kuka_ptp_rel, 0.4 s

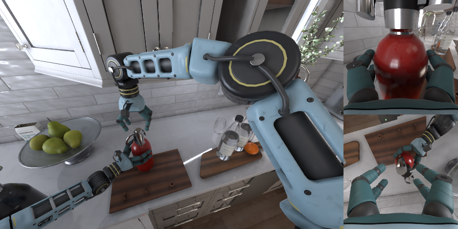R joints 132 -3 -128 64 -35 81 150, 503 21 359, 0 0 -100, 21 98 0, 61, tips 19 -38 132, 19 39 131, -19 38 131, -19 -38 131. L joints 49 46 -86 92 -128 -24 -84, 545 31 162, 57 -82 0, -82 -57 0, 104, tips 19 59 132, 19 -61 131, -19 -64 131, -19 60 131. Torso joints 862. Base. Camera 139 -21 663, 77 -21 -60, -26 -97 0

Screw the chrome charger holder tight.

R: PTP_REL {A1 11.61, A2 13.07, A3 -1.84, A4 24.46, A5 0.57, A6 -6.26, A7 3.44}
R: GRIP(61.3)
L: PTP_REL {A1 -1.03, A2 5.47, A3 -0.70, A4 4.26, A5 -0.62, A6 -1.92, A7 0.14}
L: GRIP(111.7)
L: SET_thumb({thumb_x 0.0, thumb_y 1.3, thumb_z -0.7})
L: SET_index({index_x 0.0, index_y -1.2, index_z 0.0})
L: SET_ring({ring_x 0.0, ring_y 1.5, ring_z 0.1})
SET_base({forward 0.3, left 0.0, turn_left 0.00})
